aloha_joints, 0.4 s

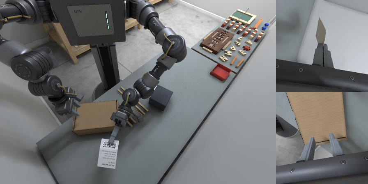R joints 115 16 -123 92 -54 24 -98, 569 -124 1019, 1 14 -99, 100 -6 0, 35. L joints 88 21 -124 87 20 -33 11, 741 33 1022, 83 -53 -20, 20 -6 98, 0. Torso joints 757. Base. Camera 870 100 1594, -52 13 -84, 18 98 4
[1.544, 0.371, -2.165, 1.515, 0.358, -0.572, 0.192, 0.00, 2.001, 0.277, -2.149, 1.612, -0.950, 0.416, -1.716, 0.32, 0.757, 0.000, 0.000, 0.000]

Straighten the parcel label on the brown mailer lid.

[1.520, 0.390, -2.156, 1.429, 0.393, -0.169, 0.126, 0.00, 1.990, 0.275, -2.152, 1.610, -0.945, 0.407, -1.717, 0.32, 0.763, 0.000, 0.000, 0.000]
